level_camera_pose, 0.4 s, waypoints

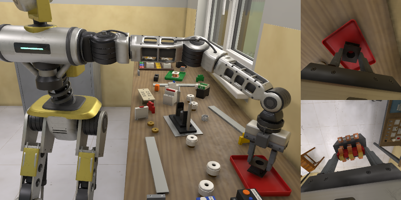R -569 214 355, 0 100 0, 97 0 22, 80. L 350 454 606, 0 100 0, 74 0 -68, 47. Base. Camera 502, 1 39 92, 100 -3 0
R358554339500600500597500522080 L587613401500600500574500432047 B500500500

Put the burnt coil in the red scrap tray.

R358553339500600500597500522070 L588617402500600500574500432064
